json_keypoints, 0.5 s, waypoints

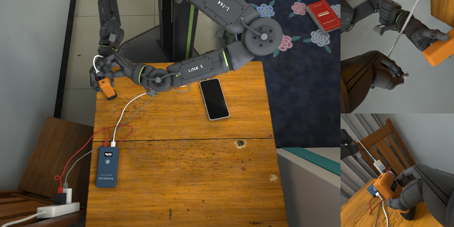R 354 260 734, 11 95 -28, 99 -11 -1, 29, tips 13 17 104, 19 59 105, 6 59 105, -8 36 47, -18 35 43. L 348 270 850, 96 -27 -11, 27 96 -1, 0, tips 12 -35 104, 20 -46 106, 5 -47 104, -9 -36 47, -18 -35 43. Base. Camera 364 714 1551, -17 -29 -94, -85 53 0
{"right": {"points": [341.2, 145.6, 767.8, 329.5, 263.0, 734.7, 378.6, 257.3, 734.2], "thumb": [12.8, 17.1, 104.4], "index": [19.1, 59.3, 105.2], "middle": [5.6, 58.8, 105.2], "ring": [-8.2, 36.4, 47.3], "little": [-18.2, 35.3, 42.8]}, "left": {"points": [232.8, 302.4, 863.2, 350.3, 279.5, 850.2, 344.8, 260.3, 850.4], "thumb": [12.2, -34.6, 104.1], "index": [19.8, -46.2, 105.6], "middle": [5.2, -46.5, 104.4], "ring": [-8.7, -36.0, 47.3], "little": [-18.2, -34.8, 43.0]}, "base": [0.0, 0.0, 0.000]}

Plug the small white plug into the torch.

{"right": {"points": [341.4, 145.3, 767.0, 337.2, 262.0, 734.6, 371.4, 258.1, 734.5], "thumb": [14.1, 32.0, 101.4], "index": [18.7, 54.2, 104.1], "middle": [5.2, 50.9, 102.5], "ring": [-8.4, 36.4, 47.3], "little": [-18.5, 35.3, 42.7]}, "left": {"points": [232.1, 298.1, 839.0, 349.5, 275.6, 824.6, 344.2, 256.3, 825.8], "thumb": [20.5, -73.7, 77.0], "index": [15.1, -25.0, 94.7], "middle": [4.0, -28.0, 93.4], "ring": [-8.8, -36.2, 47.1], "little": [-17.9, -34.7, 42.9]}}
